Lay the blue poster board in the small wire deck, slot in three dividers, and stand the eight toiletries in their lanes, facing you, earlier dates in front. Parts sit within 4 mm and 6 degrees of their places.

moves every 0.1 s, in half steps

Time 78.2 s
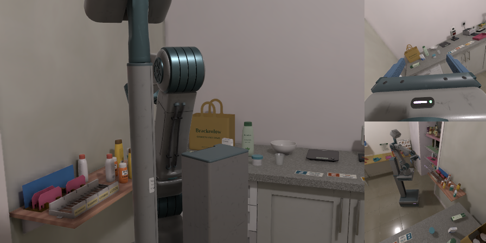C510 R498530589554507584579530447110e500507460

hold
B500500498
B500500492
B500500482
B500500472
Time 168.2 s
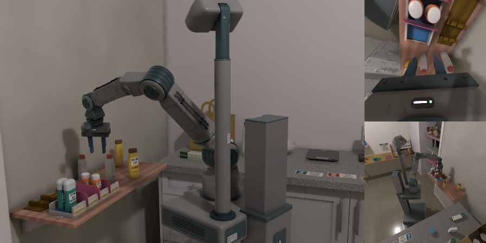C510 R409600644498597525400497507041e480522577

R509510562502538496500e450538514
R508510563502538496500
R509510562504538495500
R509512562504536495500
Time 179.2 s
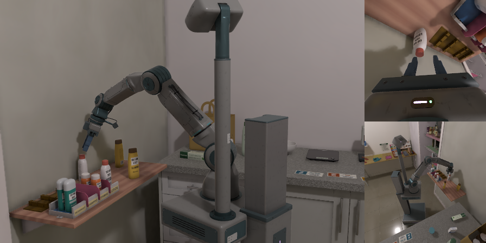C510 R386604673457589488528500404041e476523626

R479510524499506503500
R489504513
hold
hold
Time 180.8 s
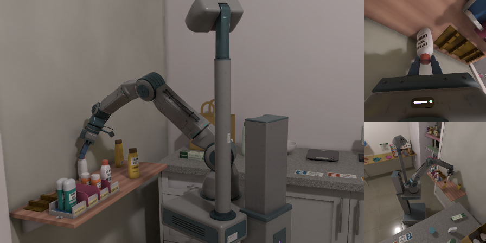C510 R381613675456589488527500404028e470529628

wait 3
R500484500
R502468499500504500500
R506452494501512502500
R513448487501520502500
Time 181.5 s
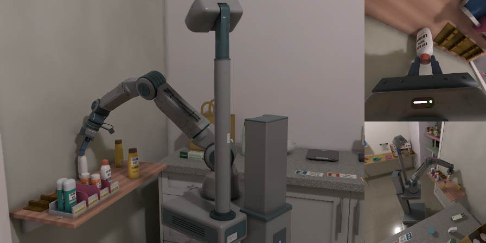C510 R381608674456589490523500403028e471527626

R518452480501528502500
R520460474500534500500
R522468470500536500500
R525472468498536501500
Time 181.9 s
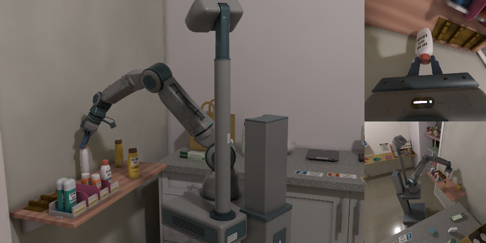C510 R385599669455589501499501400028e478519616

R529476466498536501500
R529480466500536500500e528480441
R528486465500538500500e524484439
R528490462501538502500e525486441
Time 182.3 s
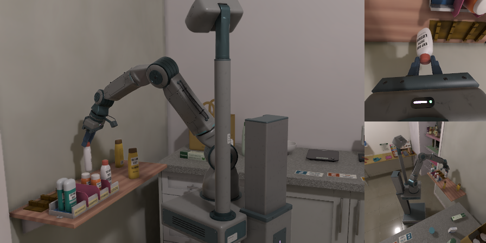C510 R391595661457589513471500404028e484514604

R531494463501536502500
R531496463500536500500
R529500464500538500500
R528504462498538501500
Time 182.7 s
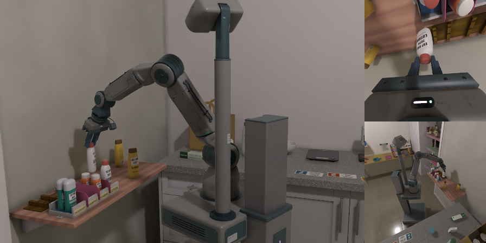C510 R398595653462589525446501416028e489512591

R527508460498536501500
R525510464500534500500
R523514465500528500500
R522516466500522500500
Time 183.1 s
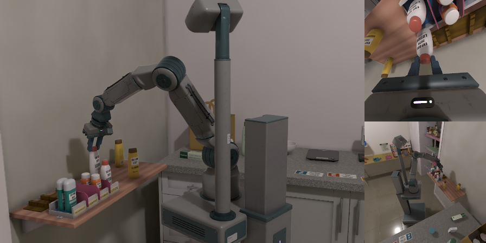C510 R403598645469589534427500432028e490515579

R517514474500514500500
R511512479500508500500
R505506490
hold
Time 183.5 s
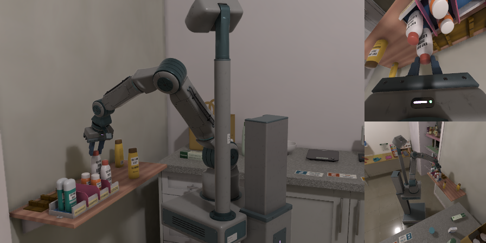C510 R406600640471589536422500438028e491516573

R502498499
hold
R502500499
R505512501500498500500e496502498
R511524503500496500500
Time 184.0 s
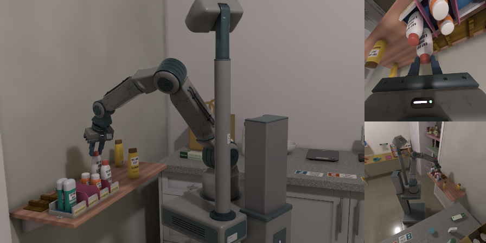C510 R406602640471589535422500437028e491516573

R508532502
R504534500
R502528499
R500516500
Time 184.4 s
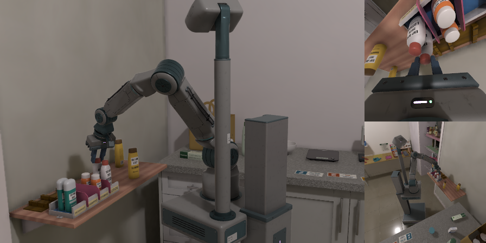C510 R407609641471589535423500436028e489517573

R503506501
R500502500500500500510
hold
hold
